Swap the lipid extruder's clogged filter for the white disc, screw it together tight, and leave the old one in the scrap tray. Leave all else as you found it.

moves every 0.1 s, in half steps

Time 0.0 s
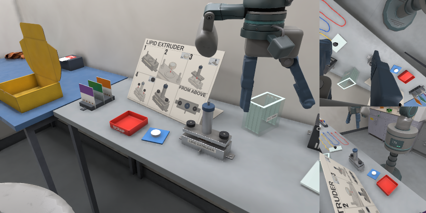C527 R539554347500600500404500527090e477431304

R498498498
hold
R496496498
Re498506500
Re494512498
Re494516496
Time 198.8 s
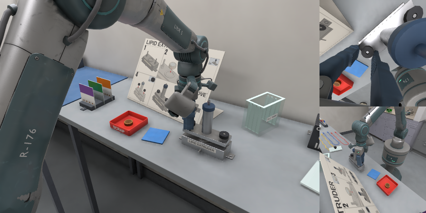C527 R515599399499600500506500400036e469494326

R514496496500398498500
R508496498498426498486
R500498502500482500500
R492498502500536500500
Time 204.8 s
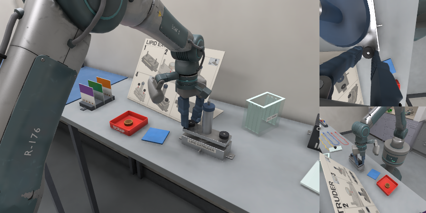C527 R514600403500600499406500465027e468496329

R500498514502602500500
R500498510502576500500
R498498506502544500500
hold
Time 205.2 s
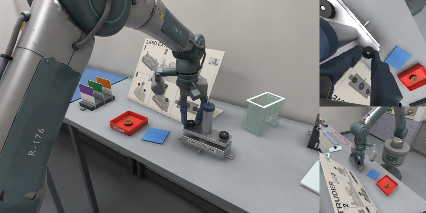C527 R514600405500600499401500510027e469497330

hold
hold
R492498498502474500510
R490498494502444500509
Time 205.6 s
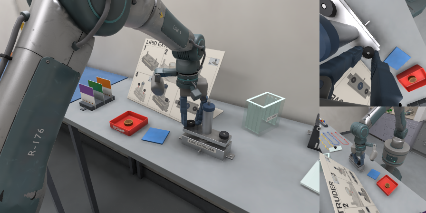C527 R514600404500600499400500500027e469497330

R488498488502410500500
R490498482500388500500
R498496476500376500500
R504496476500374500500
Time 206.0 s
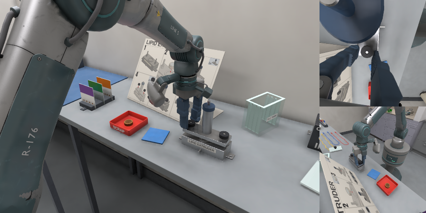C527 R513600401500600500428500431036e468495328

R508496480500374500500
R510498484500374500500
R514498488500374498500
R516498492500378498500
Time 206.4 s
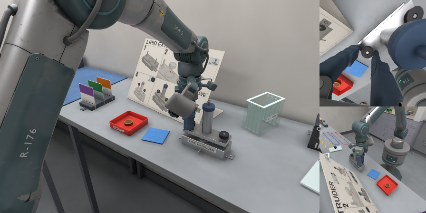C527 R516600398500600500506500400036e469494326

R512496496500398498500
R508498500498428500486
R500496500500482500500
R492498502500536500500
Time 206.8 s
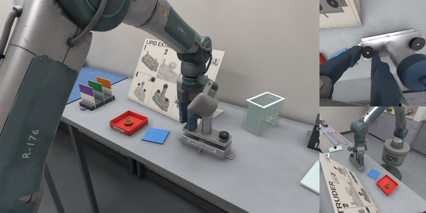C527 R517600398500600500541500409029e470495326

R486498506500584498500
R484498508500612500500
R484498512502624500500
R486498514502628500490
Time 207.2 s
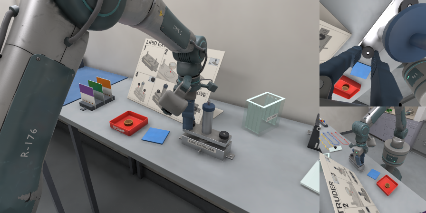C527 R515600399500600499478499402029e469495327

R490498516502626500500
R492498518502626500500
R496498518502626500500
R500498518502624498500
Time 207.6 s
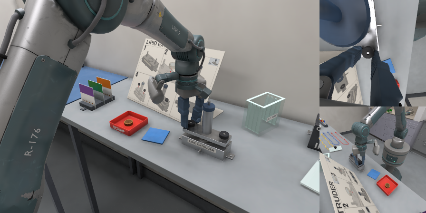C527 R513600403500600499407499464028e468496329

R502498514502604498500
R502498510502574498510
R498498502502518498507
R494498494502464498500
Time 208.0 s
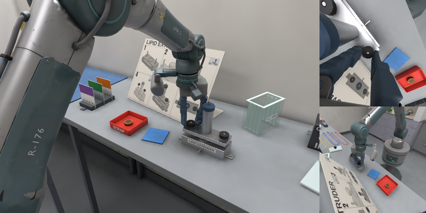C527 R514600405500600499400500499034e469497330

R490498488502416498500
R492496480500390500500
R496496478500378500500
R502496478500374500500
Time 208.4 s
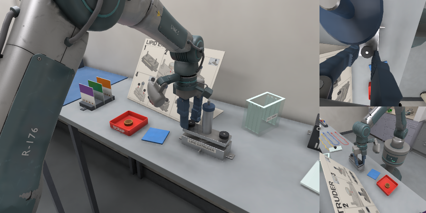C527 R513600401500600500427500431036e468495328

R506496480500374500500
R510498482500374500500
R514498488500374500500
R516498492500378498500
